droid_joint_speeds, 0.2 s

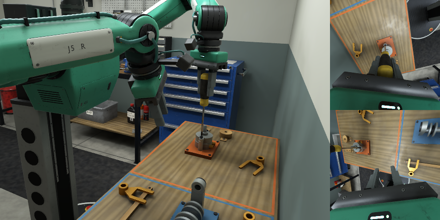R joints 102 72 -88 130 105 -73 55, 453 -240 195, 16 39 -91, 10 -92 -38, 32. L joints 126 11 -115 96 -56 72 126, 529 -29 215, 1 0 -100, -81 59 -1, 29. Torso joints 603. Base. Camera 616 -777 398, -26 91 -32, 96 29 4

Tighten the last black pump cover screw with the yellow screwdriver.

[0.00, 0.00, 0.00, 0.00, 0.00, 0.00, 0.00, 0.71, -0.04, -0.01, -0.02, 0.02, -0.04, -0.03, 0.09, 1.00, 0.000, 0.000, 0.000, 0.00]
